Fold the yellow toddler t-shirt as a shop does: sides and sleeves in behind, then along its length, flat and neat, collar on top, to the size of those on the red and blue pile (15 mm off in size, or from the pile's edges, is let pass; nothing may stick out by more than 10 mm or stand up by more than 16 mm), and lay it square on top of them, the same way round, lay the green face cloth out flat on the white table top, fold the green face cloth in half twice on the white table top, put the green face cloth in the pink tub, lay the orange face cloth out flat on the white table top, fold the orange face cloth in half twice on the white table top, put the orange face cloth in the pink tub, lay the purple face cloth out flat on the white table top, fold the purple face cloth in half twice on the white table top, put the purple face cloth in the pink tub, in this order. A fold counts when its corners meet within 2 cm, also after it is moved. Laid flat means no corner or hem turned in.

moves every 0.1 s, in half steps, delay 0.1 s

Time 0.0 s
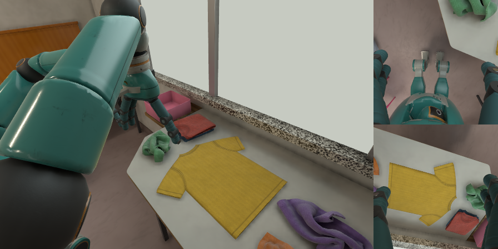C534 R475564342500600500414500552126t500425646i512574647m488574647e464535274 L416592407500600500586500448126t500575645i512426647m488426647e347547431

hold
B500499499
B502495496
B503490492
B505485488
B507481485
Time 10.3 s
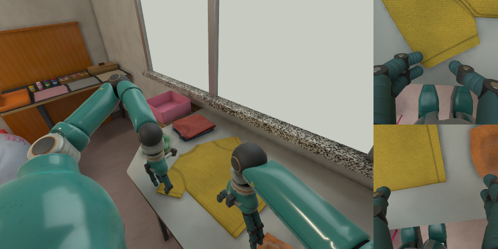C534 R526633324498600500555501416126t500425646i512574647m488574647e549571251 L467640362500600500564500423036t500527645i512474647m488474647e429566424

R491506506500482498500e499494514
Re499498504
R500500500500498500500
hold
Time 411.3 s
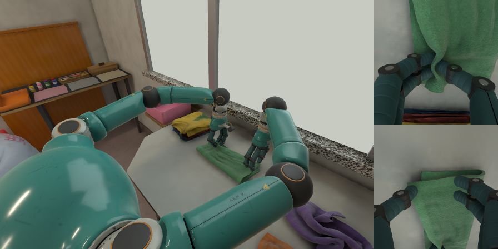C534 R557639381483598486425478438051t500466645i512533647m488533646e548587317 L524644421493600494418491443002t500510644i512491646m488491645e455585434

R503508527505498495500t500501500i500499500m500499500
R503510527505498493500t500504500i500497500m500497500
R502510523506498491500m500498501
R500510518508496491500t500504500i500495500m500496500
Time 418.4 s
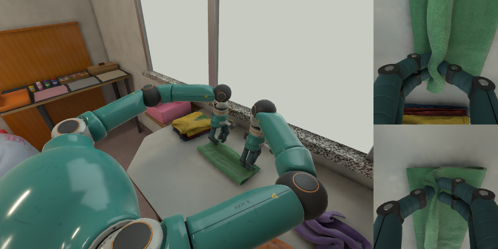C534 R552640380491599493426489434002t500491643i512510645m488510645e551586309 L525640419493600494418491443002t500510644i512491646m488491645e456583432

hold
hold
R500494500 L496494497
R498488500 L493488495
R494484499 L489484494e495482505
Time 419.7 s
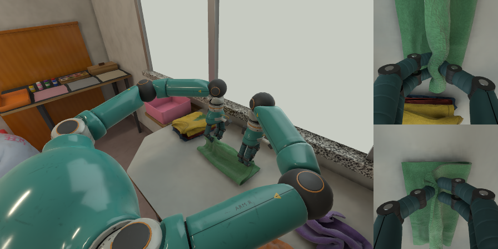C534 R548632378491599493426489434002t500491643i512510645m488510645e551583308 L520632415494600494418492443002t500510644i512491646m488491645e451578435

R484474487 L482476486
R482476486 L484476487
R484480487 L486480489
R490490490 L491490494
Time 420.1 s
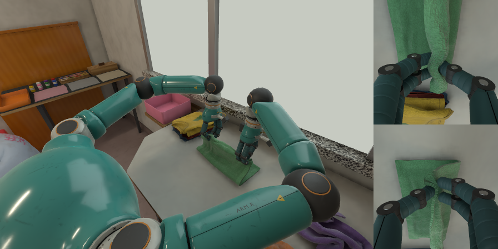C534 R545626375491599493426489434002t500491643i512510645m488510645e552580305 L516626412494600494418492443002t500510644i512491646m488491645e449575437

R496500497 L496500497
R502512502 L502512500
R507524505 L505524505
R509530506 L509530508
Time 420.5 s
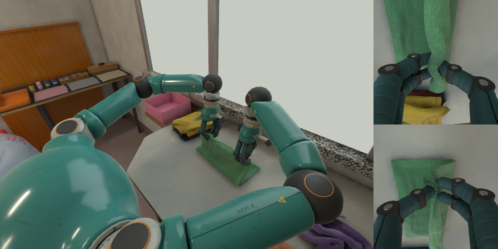C534 R544626374491599493426489434002t500491643i512510645m488510645e552580304 L515626411494600494418492443002t500510644i512491646m488491645e449575437

R509528508 L511528508
R511526508 L511526508
R513524509 L511524508
R512522511 L512522511
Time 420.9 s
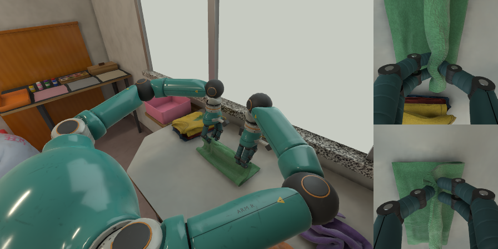C534 R546632376491599493426489434002t500491643i512510645m488510645e552583305 L517632413493600494418491443002t500510644i512491646m488491645e450578437

R512520511 L512520511
R512518511 L512518511
R512518511 L512516511
R512516511 L513516509
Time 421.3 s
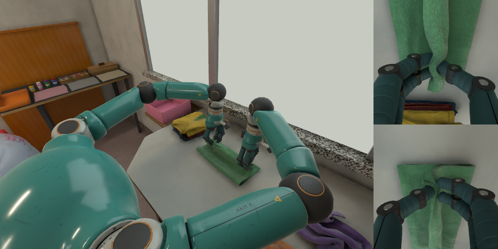C534 R548636378491599493426489434002t500491643i512510645m488510645e552586308 L520637415493600494418491443002t500510644i512491646m488491645e452581436

R513514509 L511516508
R511512508 L511514508
R509512508 L511510508
R509510508 L509510508
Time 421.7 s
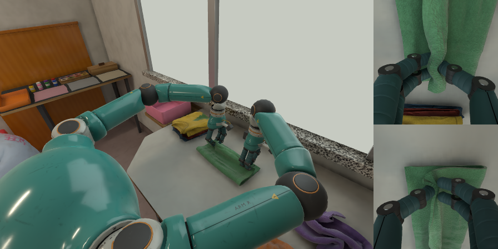C534 R551640380491599493426488434002t500491643i512510645m488510645e551587310 L522640417493600494418491443002t500510644i512491646m488491645e453583435

R509508506 L507508505
R505504503 L505504503
hold
R500500500
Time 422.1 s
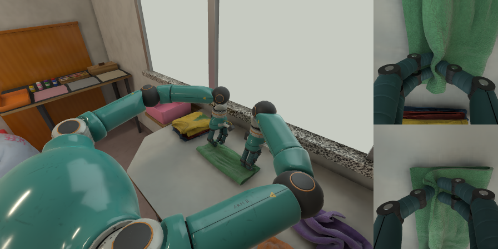C534 R553641382491599493426488434002t500491643i512510645m488510645e551588311 L524642419493600494418491443002t500510644i512491646m488491645e454584434

hold
L500502502
R504504503 L501504504
R505508505 L505508505
R505510505 L507510505
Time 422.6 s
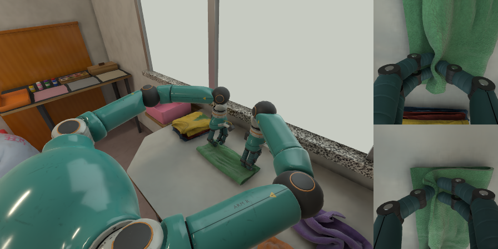C534 R553642382491599493426489434002t500491643i512510645m488510645e551588311 L524642419494600494418491443002t500510644i512491646m488491645e454584434

R505508505 L507510507
R505504505t500502499i500498499m500499500 L505508505t500496499i500503499m500502499
R505502505t500495501i500504501m500504501 L505504503t500503500i500497500m500496500
R505500503t500491502i500507501m500507502 L505500503t500508501i500492501m500492501
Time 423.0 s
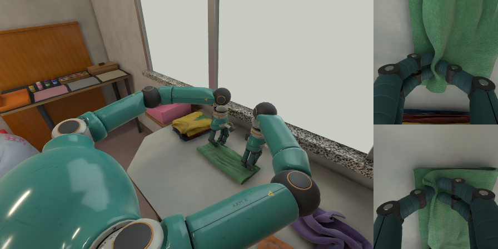C534 R554643383491599493426488434002t500491643i512510645m488510645e550589313 L525644420493600494418491443002t500510644i512491646m488491645e456585433

R505500503t500491502i500508501m500507501 L505498503i500493501
R505500505t500491501i500508501m500508501 L505500503t500510501i500491501m500491501
R505500505t500495501 L505500503t500505501m500495501
R503500505t500494500i500505500m500506500 L505500503t500506500i500494500m500494500
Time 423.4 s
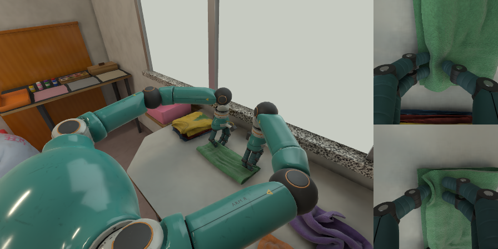C534 R555644384491599493426489434019t500482645i512518646m488517646e550589314 L527644421493600494418491443018t500518645i512483647m488483646e457585432

R504500503i500504500 L505500503t500504500i500496500m500496500
R505500503t500495500i500505500m500505500 L505500503t500505500i500495500m500494500
R505500505t500496500i500504500m500504500 L505500503i500496500
R505500505t500495500i500506500m500506500 L505500503t500505500i500494500m500494500
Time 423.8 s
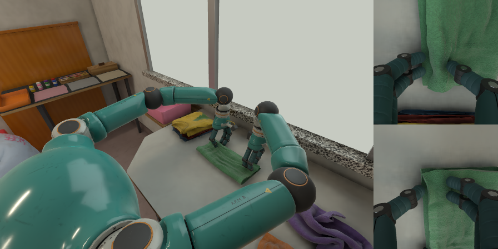C534 R556643385491599493426489434030t500476645i512523646m488523646e549589315 L528644422493600494418491443030t500524645i512477647m488477647e458585431

R505500503t500496500 L504500503i500496500m500496500
R505500503t500495500i500506500m500505500 L504500503t500506500i500494500m500494500
R503500505t500496500m500504500 L505500505t500504500i500496500m500496500
R503500505t500494500i500505500m500505500 L505500505t500506500i500494500m500494500
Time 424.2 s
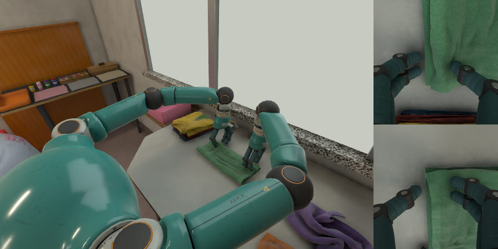C534 R557643386491599493426489434041t500470645i512529646m488529646e549589316 L529644423493600494418491443041t500529645i512472647m488472647e458585430

R505500503t500496500 L505498503t500504500i500496500m500496500
R505492503t500496500i500504500m500504500 L505490503t500504500i500496500m500496500
R505480505 L505480503
R503466505 L504468503
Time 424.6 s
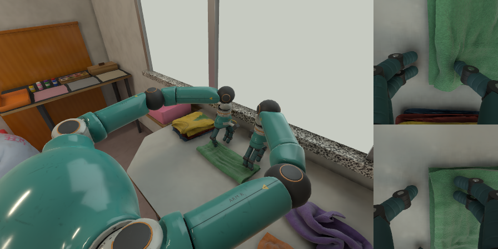C534 R558643386491599493426488434051t500465645i512533646m488533646e548588317 L530643424493600494418491443051t500535645i512467647m488466647e459585429

R504460501502500500500 L502460502500498500500
R504468493504502499500 L497466504502486500500
R501480486506502499500i500499500 L493476503502472498500t500499500i500501500m500501500
R500484482509500498500 L489482502502466498500
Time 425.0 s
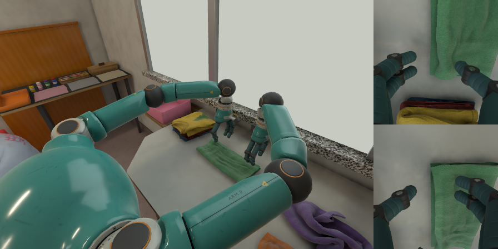C534 R559636386491599494426490434054t500464645i512535646m488535646e548585317 L530636424494600495421492439054t500536645i512465647m488465647e460581428

R500482478509500498500 L489482502504466499500
R499478473511502498500 L489484502504466499500t500496500i500503500m500503500
R500478471513502498500t500501500 L489484502502466498500t500499500i500501500m500501500
R500478469513502498500m500499500 L489486502502466498500t500496499i500504499m500503499
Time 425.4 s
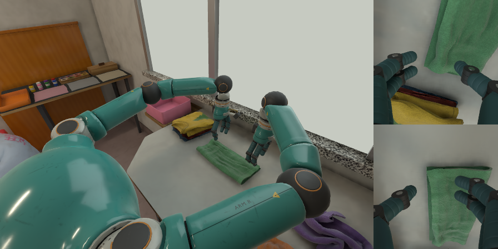C534 R559631382493600502425496434054t500464645i512534646m488535646e552584307 L528632425496600496439495421051t500535645i512466647m488466647e456579431

R500476469513500498500m500500501e511486447 L490486500504466499500t500500501i500501500m500501500
R500474469513500498500t500504500i500497500m500497500 L489488502504466499500t500501500
R500476469513502498500t500501500i500499500m500499500 L492490500502466498500t500501500
R502478470511502498500 L492494500502466498500e488486508
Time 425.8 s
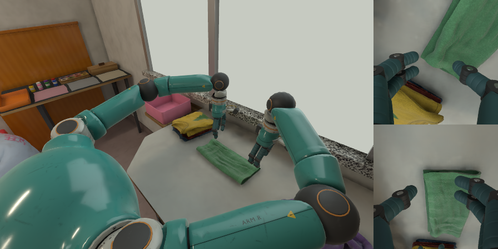C534 R559626376495599512425503434052t500465645i512534646m488534647e554581295 L526629425499600498461498408048t500533646i512468647m488468646e453577434

R502478472511502498500 L492494500502466498500t500499500
R499478473511500498500 L492494500502466498500
R500480478511500498500 L492496500502466500500i500501500
R500484480508502500500 L494498501500466500500m500501500
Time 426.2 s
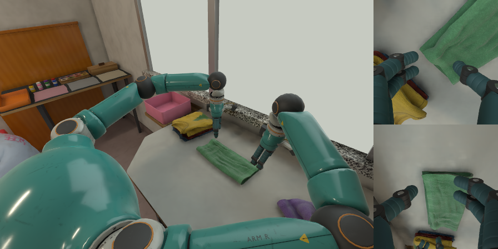C534 R559621370496598520424510436050t500466645i512533647m488533647e555580285 L524627425500600500486500401048t500533645i512468647m488468647e451574435

R499488484506502499500 L494498501500466500500
R500492492504500499500 L494498501500466500500
L494498501500466502500i500501500
L494498501500466502500t500499500m500501500
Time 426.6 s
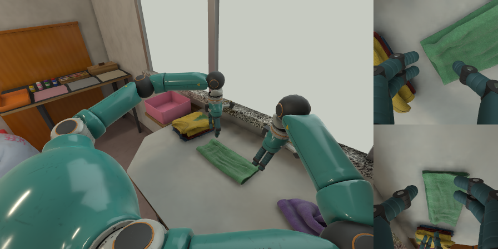C534 R559619366497597525424514437051t500466645i512533647m488533647e555579279 L523627425500600500512500401047t500533645i512469647m488469647e449574436

L494498499500466500500
L494498499500466500500t500496499i500503499m500503499
L494498499500466500500t500499500i500501500m500501500
L494500499500466500500
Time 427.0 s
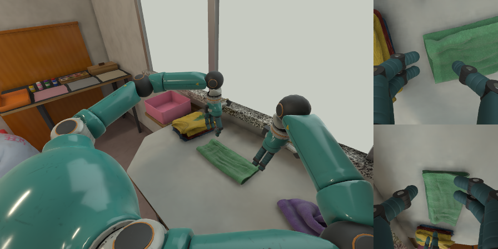C534 R559619366497597525424514437051t500466645i512533647m488533647e555579279 L521626425500600500538500407044t500531645i512470647m488470646e448573437

L494500499500468500500
L496500499500480500500
hold
hold
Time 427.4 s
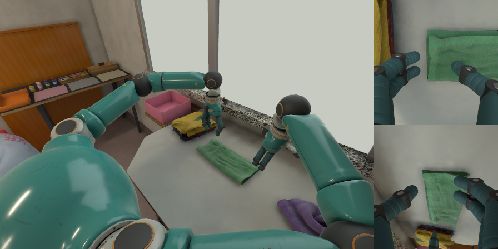C534 R559619366497597525424514437051t500466645i512533647m488533647e555579279 L520626425500600500557500418044t500531645i512470647m488470647e447573437

L500516500496500497500
L498532498495498497500i500499500
R500500500 L497544495495498497500
L497546493493500495500
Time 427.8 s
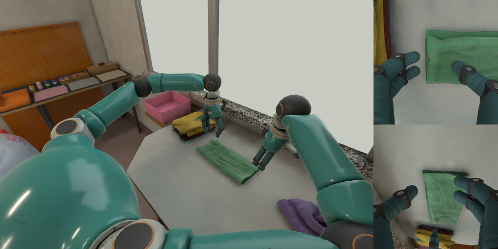C534 R559619366497597525424514437051t500466645i512533647m488533647e555579279 L520630425501600498558498418044t500531645i512470647m488470647e446575439

L499544496493498495500
L498540500495498495500
L500536500
L500530500
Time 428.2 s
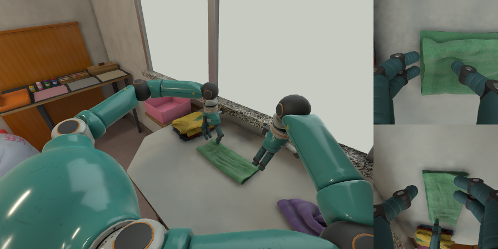C534 R559619366497597525424514437051t500466645i512533647m488533647e555579278 L520639423505600494558492419044t500531645i512470647m488470647e444580441

L500522498
L500516500
L500508500
hold
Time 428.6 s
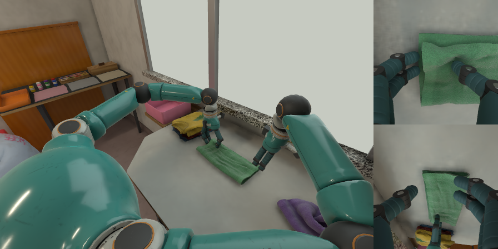C534 R559619366497597525424514437051t500466645i512533647m488533647e555579278 L520645423505600494558492419044t500531645i512469647m488470647e444583442

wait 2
L500502498t500498500i500502500m500502500
L503502496t500494499i500505499m500505499
L503502495t500490497i500509498m500508498
L503500495t500489497i500509498m500509498
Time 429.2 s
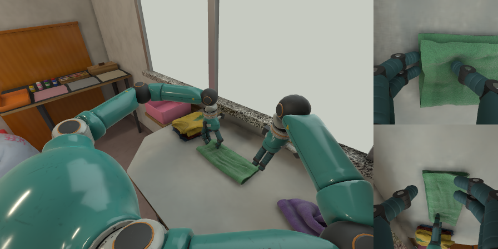C534 R559619366497597525424514437051t500466645i512533647m488533647e555579279 L520645423505600494558492419041t500529645i512471647m488472646e444583441

L503500496t500491498i500507499m500507499
L505500497t500493499i500506499m500506499
L505500495t500495500i500505500m500505500
L503500495t500496500i500505500m500505500
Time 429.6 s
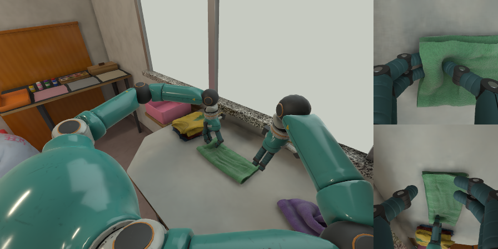C534 R559619366497597525424514437051t500466645i512533647m488533647e555579279 L521645422505600494558492419021t500518642i512480645m488480645e445583441

L503500495t500496500i500505500m500505500
L503500495t500495499i500505499m500505499
L503500495t500495499i500505499m500505499e500496498
L503500496e500494498
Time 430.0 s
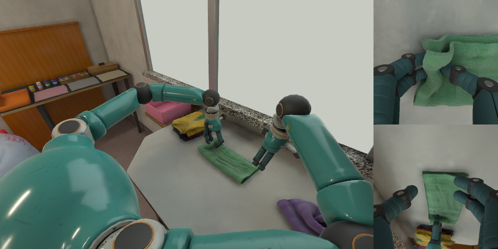C534 R559619366497597525424514437051t500466645i512533647m488533647e555579279 L521645421505600494558492419012t500514642i512485645m488485645e446583440

Lt500496499i500504499m500504499e502498498
Lm500503500
Lt500497500i500504500m500503500
Lt500497500m500503500
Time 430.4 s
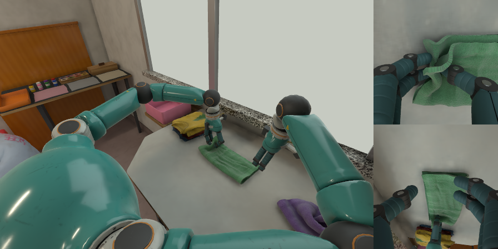C534 R559619366497597525424514437051t500466645i512533647m488533647e555579279 L522645420505600494558492419006t500511642i512487644m488488644e446582440

Lt500496499i500504499m500503499
L500502500t500495499i500505499m500504499
hold
Lm500504499
Lt500495498i500506498m500505499
hold
hold
Lt500494498m500505499
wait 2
R500500498 L500494498i500506498m500505498
R503500496 L500488498
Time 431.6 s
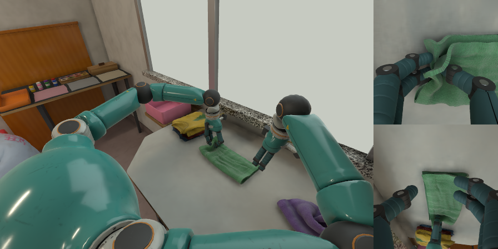C534 R559619366497597525424514437051t500466645i512533647m488533647e555579279 L522645420505600494558492419004t500510643i512489646m488490645e446582440

R503500496 L503484496
R501500496502500502500 L503480496t500494498
R501500494 L503478495
R501500494 L504478493i500506498
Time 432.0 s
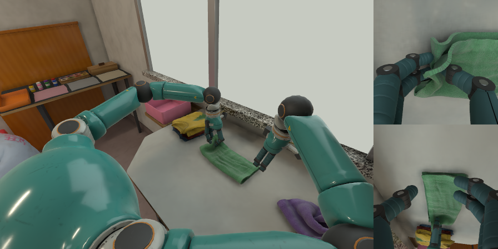C534 R560619365496597526424514437051t500466645i512533647m488533647e554579278 L522641420505600494558492419003t500510644i512489646m488490645e447581440

R501500496 L505478493m500506499
R501498494502500500500 L505478493
R504498493 L508476489t500493497m500506498
R504500493 L509476485i500507498
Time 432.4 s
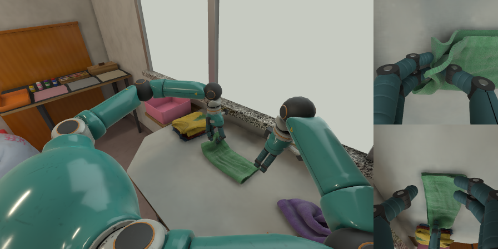C534 R560618364496596527424514437051t500466645i512533647m488533647e554579276 L523636418505600494558492419003t500510644i512489646m488491646e448579439

R503500495502500502500 L509476484
R501500494 L511476484
R502500492 L513476484m500506498
R502500492502498500500 L514478482t500492497
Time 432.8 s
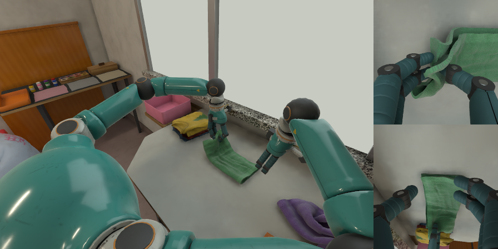C534 R560618363495596527423514437051t500466645i512533647m488533647e554579274 L526631415505600494558492419003t500510644i512490646m488491646e450576436

R504498493 L514480480i500507497
R504498493 L514480478
R504500493 L515480476
R502500492502500502500 L517482477
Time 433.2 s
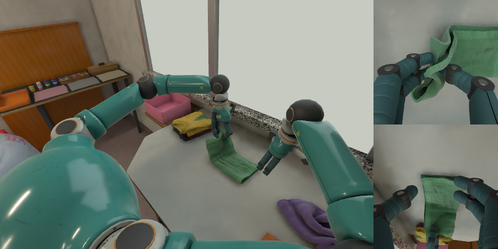C534 R561618361495596528424514437051t500466645i512533647m488533647e554579272 L529626410505600494558492419003t500510644i512490646m488491646e454574433

R502500492 L518486473
R504500493 L520488473
R504500493502500500500 L520494471502500502500
R502498492 L520500471505498505500
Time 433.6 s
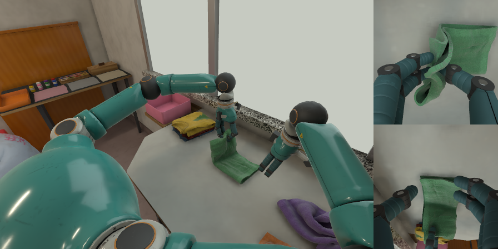C534 R562618359494595529424514437051t500466645i512533647m488533647e554579270 L533623405505600494558492419003t500510644i512490646m488491646e458572428

R502498492502500502500 L520502471509498506500
R502498492 L520504473509498506500
R504500493502500500500 L514512478505498503500
R504500493 L509518485504498503500
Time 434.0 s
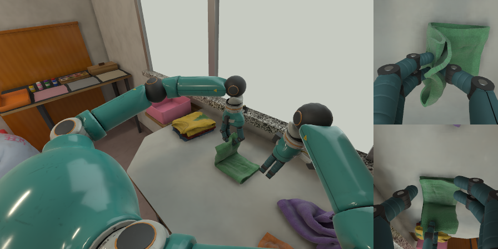C534 R562618358493595530424514437051t500466645i512533647m488533647e553579268 L537624399500600499560499420002t500510644i512490646m488491646e465572419

R501500494 L506526491
R501500494502500502500 L506530489500500500500
R504500493 L509528487
R504500493 L511524486
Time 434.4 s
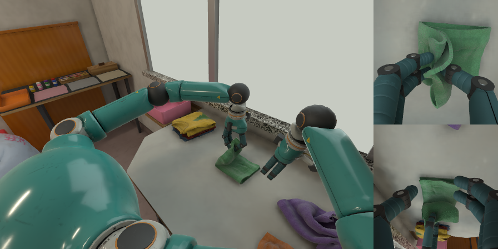C534 R563618356492595531424514437051t500466645i512533647m488533647e553579266 L539630396500600500560500420002t500510644i512490646m488491646e467574417

R501498494 L511522486
R501498494502498500500 L509520487
R501500494 L509518487
R503500495 L511516486
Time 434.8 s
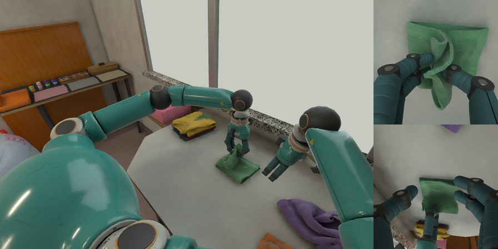C534 R563618355491594532424514437051t500466645i512533647m488533647e552579265 L541634393500600500560500420002t500510644i512490646m488491646e469577414

R503500496 L511514488
R501500496502500502500 L509514487
R501500496 L506512489
R503500496 L506510491
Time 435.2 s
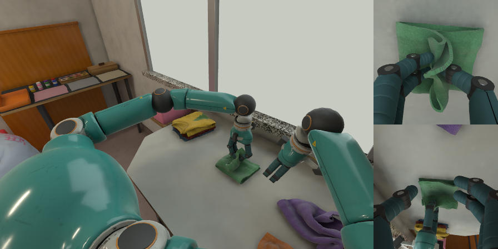C534 R563618354490594533424514437051t500466645i512533647m488533647e552579263 L543637390500600500560500420002t500510644i512490646m488491646e471579411

R500500498 L505506495
hold
hold
hold
L504498499
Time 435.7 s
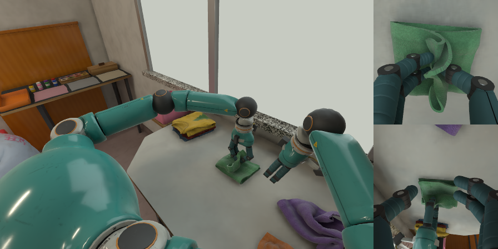C534 R563618354490594533424514437051t500466645i512533647m488533647e552579263 L544638390500600500560500420002t500510644i512490646m488491646e472580409

L507496497
L511498496
L511500496
L513502496
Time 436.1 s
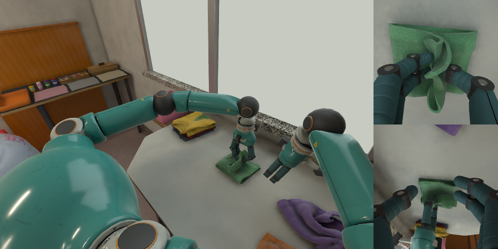C534 R563618354490594533424514437051t500466645i512533647m488533647e552579263 L546638389500600500560500420002t500510644i512490646m488491646e473580407

L513502496
L509506496
L507510495
L505512497
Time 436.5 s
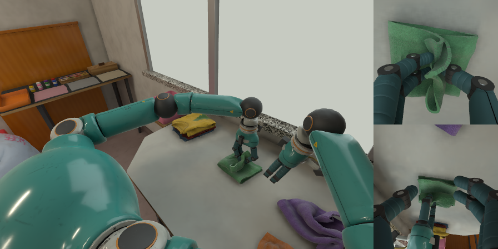C534 R563618354490594533424514437051t500466645i512533647m488533647e552579263 L548639388500600500560500420002t500510644i512490646m488491646e475581403

L502510498
hold
hold
hold
L502500498t500493498i500506498m500506498
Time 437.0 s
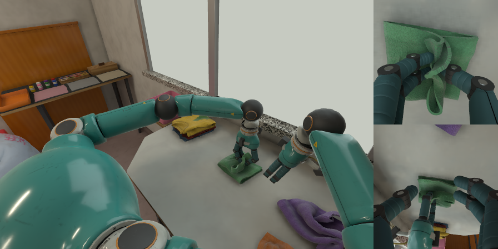C534 R563618354490594533424514437051t500466645i512533647m488533647e552579263 L548640388500600500560500420002t500510644i512490646m488491646e476582402

L503500496t500499499i500502499m500501499
L504500493t500507501i500495500m500494500
L505500493
L505498495t500512501i500490500m500488501
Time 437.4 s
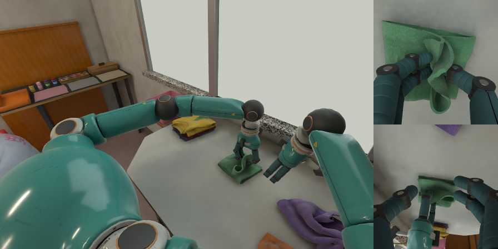C534 R563618354490594533424514437051t500466645i512533647m488533647e552579263 L549640387500600500560500420008t500513645i512487646m488488646e476582401

L503498496t500506501i500493500m500494501
L503498495t500508500i500491500m500492500
L503500495t500504500i500496500m500496500
L505500495t500506500i500494500m500493500
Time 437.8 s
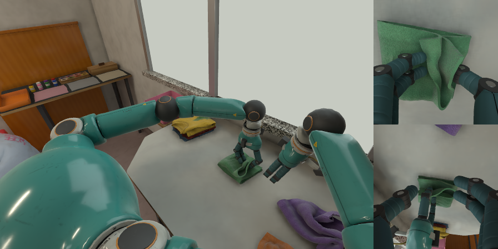C534 R563618354490594533424514437051t500466645i512533647m488533647e552579263 L550640386500600500560500420027t500523646i512478646m488479646e477582399

L505498495i500497500
L503498495t500506500i500494500m500494500
L503498495t500504500i500496500
L503498495t500506500i500494500m500494500
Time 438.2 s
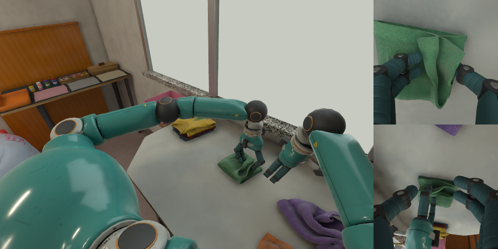C534 R563618354490594533424514437051t500466645i512533647m488533647e552579263 L551640385500600500560500420039t500529646i512473646m488473647e477582397

L504498493t500503500i500496500m500496500
L505500495t500506500i500494500m500494500
L505500495t500504500i500496500m500496500
L503498495t500506500i500494500m500494500
